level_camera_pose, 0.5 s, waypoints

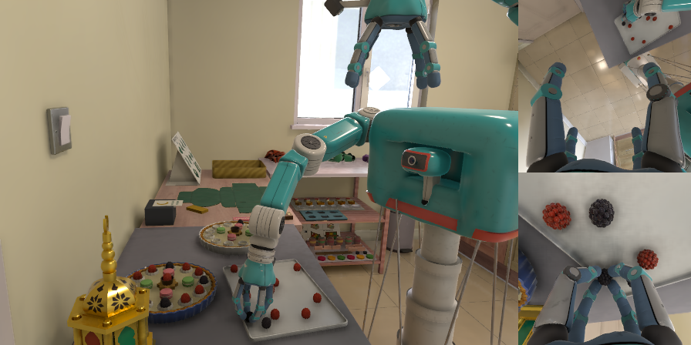R -9 490 729, -16 97 -19, 40 -12 -91, 17, tips 0 -16 123, 16 0 123, 0 15 123, -15 0 123. L 190 -24 544, 0 100 0, -48 0 88, 126, tips 0 73 123, 73 0 123, 0 -73 123, -73 0 123. Base. Camera 1272, 1 21 98, 100 -2 0
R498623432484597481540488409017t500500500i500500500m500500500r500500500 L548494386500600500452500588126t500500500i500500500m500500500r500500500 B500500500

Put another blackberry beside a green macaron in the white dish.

R496614436484597481540488409002t500503498i496500498m500495498r504500498
